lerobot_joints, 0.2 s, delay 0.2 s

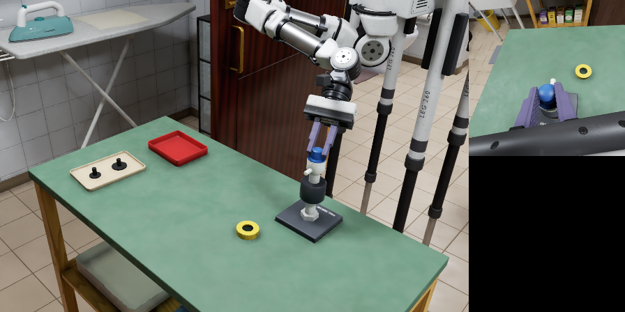R joints 46 106 -88 141 -127 67 84, 666 205 199, 67 32 -67, 43 -90 0, 24. Torso joints 629. Base. Camera 1399 798 732, -55 -66 -51, -78 63 2
{"j1.pos": 45.7, "j2.pos": 105.9, "j3.pos": -87.9, "j4.pos": 140.5, "j5.pos": -127.1, "j6.pos": 66.8, "j7.pos": 83.9, "grip.pos": 22, "t1.pos": 629.2, "forward.pos": 0.0, "left.pos": 0.0, "turn_left.pos": 0.0}

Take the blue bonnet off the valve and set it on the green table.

{"j1.pos": 48.2, "j2.pos": 108.3, "j3.pos": -81.9, "j4.pos": 139.1, "j5.pos": -120.0, "j6.pos": 67.1, "j7.pos": 80.9, "grip.pos": 0, "t1.pos": 629.2, "forward.pos": 0.0, "left.pos": 0.0, "turn_left.pos": 0.0}
